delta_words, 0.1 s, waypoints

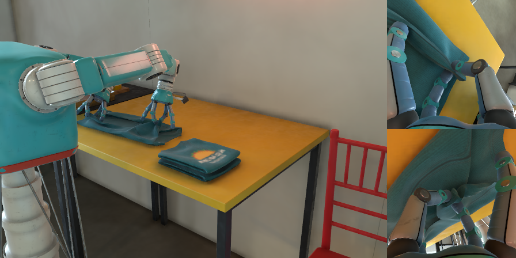R -142 495 1376, -22 93 -29, -54 -37 -75, 2, tips 0 -8 120, 75 0 122, 0 7 119, -75 0 122. L -431 503 1487, -42 70 -58, -41 -71 -57, 0, tips 0 9 122, 75 0 122, 0 -5 120, -75 0 122. Base. Camera 534, 0 36 93, 100 1 0

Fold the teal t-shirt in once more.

R right 1 up 1 tipaway 1 close 2t500499500i505500498m500500499r495500498 L right 1 up 1 away 1 tipaway 0 close 1t500499499i505500498m500501499r495500498
